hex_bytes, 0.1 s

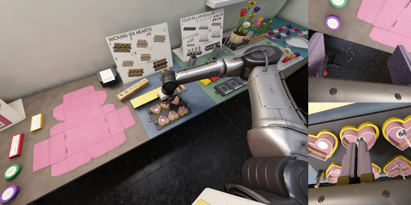R 72 560 361, 0 100 0, 89 0 46, 1. L -603 356 49, 0 100 0, 79 0 61, 94. Camera 1399, 0 85 53, 100 0 0

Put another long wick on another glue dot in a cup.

800800800800800800F8C800800800800800800000
